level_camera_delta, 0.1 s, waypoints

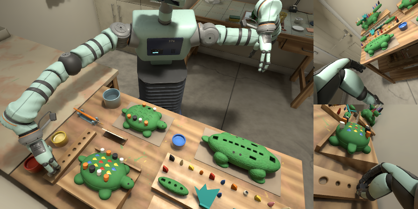R -341 595 246, 4 100 -6, 56 -7 -83, 11, tips 13 26 105, 20 49 106, 5 50 106. L 425 425 626, 0 100 0, -7 0 100, 81, tips 13 10 103, 18 -89 104, 3 -90 105. Base. Camera 632, 1 74 67, 100 -2 0

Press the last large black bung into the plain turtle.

R500488499501500500489t501515495i498493497m500495498 L500500500 B500500500
